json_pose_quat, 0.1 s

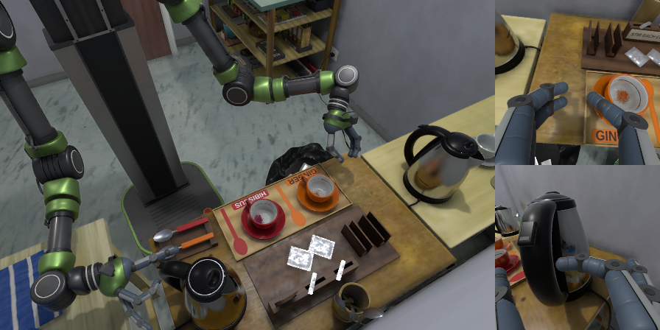R 624 -141 143, 75 65 -14, 66 -75 0, 115, tips 0 -102 128, 12 -15 123, -12 76 146. L 550 518 126, 69 -8 -72, -11 -99 0, 27, tips 0 23 146, 12 -21 147, -12 -21 146. Base. Camera 895 -50 865, -52 30 -80, 53 85 -3
{"right": {"position": [0.624, -0.141, 0.143], "rotation": [0.230, -0.708, -0.265, -0.612], "gripper": 0.115, "thumb": [0.000, -0.102, 0.128], "index": [0.012, -0.015, 0.123], "middle": [-0.012, 0.076, 0.146]}, "left": {"position": [0.550, 0.518, 0.126], "rotation": [0.021, 0.927, -0.049, 0.372], "gripper": 0.027, "thumb": [0.000, 0.023, 0.146], "index": [0.012, -0.021, 0.147], "middle": [-0.012, -0.021, 0.146]}, "base": [0.000, 0.000, 0.000]}

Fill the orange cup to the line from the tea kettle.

{"right": {"position": [0.634, -0.111, 0.138], "rotation": [0.250, -0.674, -0.260, -0.644]}, "left": {"position": [0.549, 0.518, 0.126]}}
